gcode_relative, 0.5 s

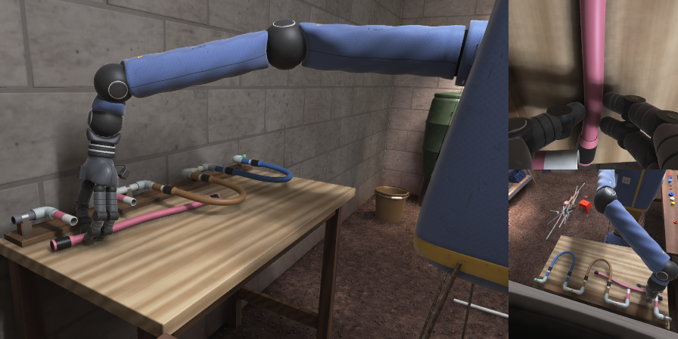R 824 387 26, -7 23 -97, -100 -8 5, 17, tips 0 -21 176, 15 20 178, -15 19 178. Base. Camera -27 760 395, 65 -72 -24, -74 -67 4

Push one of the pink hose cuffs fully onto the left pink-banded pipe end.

G91 G1 X-26.0 Y-24.1 Z2.6 A0.0 B0.0 C0.0 S2.5
M100 (thumb) 0.0 -2.2 1.2
M100 (index) 0.0 0.9 1.1
M100 (middle) 0.0 2.0 0.2
